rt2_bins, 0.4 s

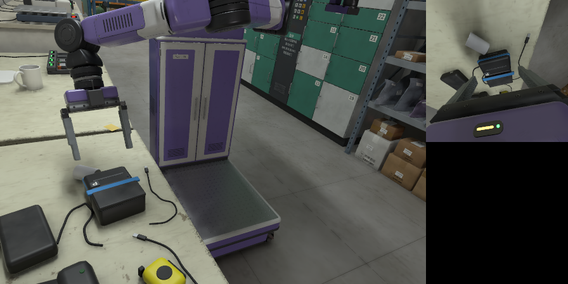R 511 -572 112, 45 9 -89, -18 98 1, 110. Camera 1123 -611 470, -77 42 -48, 42 90 11

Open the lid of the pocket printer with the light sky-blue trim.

0 129 126 124 129 126 130 0
